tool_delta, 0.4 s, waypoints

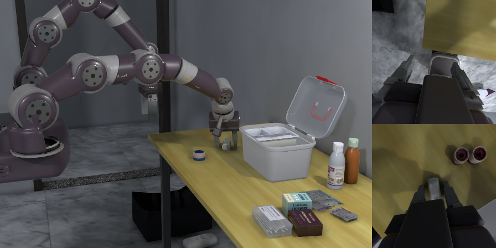R 133 513 1530, 12 88 45, 99 -6 -15, 48. L -134 447 1650, 0 100 0, 31 0 -95, 94. Camera 1255, 0 28 96, 100 1 0

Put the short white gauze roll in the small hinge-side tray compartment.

R500500504500500500500 L499500500
